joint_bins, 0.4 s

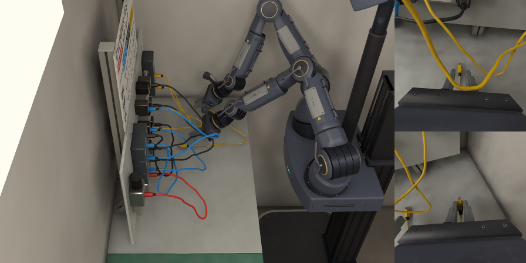R joints 16 35 8 123 -140 37 130, 519 -298 82, 66 -22 -72, -28 -96 4, 13. L joints -77 85 -51 92 -3 4 65, 542 -125 56, 74 -2 -67, -3 -100 0, 24. Torso joints 570. Base. Camera 554 1254 1466, -2 -71 -71, -100 2 0

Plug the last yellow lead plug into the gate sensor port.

128 128 128 128 128 128 128 1 131 130 128 123 128 129 127 55 128 128 128 128
